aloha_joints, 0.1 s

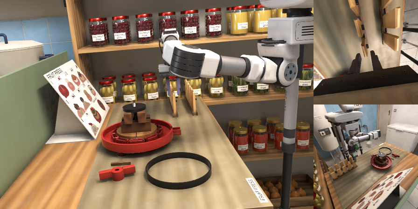R joints -28 101 78 118 74 95 -2, 589 -223 118, 0 0 -100, -100 -1 0, 28. Torso joints 620. Base. Camera 669 1052 432, 0 -96 -27, -100 2 -8
[-0.490, 1.767, 1.355, 2.059, 1.297, 1.664, -0.041, 0.26, 0.620, 0.000, 0.000, 0.000]

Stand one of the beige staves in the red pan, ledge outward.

[-0.492, 1.761, 1.365, 2.064, 1.308, 1.656, -0.041, 0.26, 0.620, 0.000, 0.000, 0.000]
